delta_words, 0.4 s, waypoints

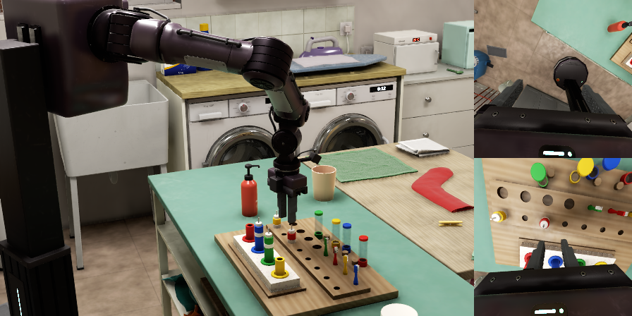R 109 684 1538, 0 100 -1, 54 0 -84, 29. L -382 274 1969, 0 100 0, 69 0 -72, 110. Base. Camera 809, -1 32 95, 100 3 0

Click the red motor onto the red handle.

R right 14 down 19 away 30 tipaway 0 L left 1 near 1 tipaway 0 B500500500
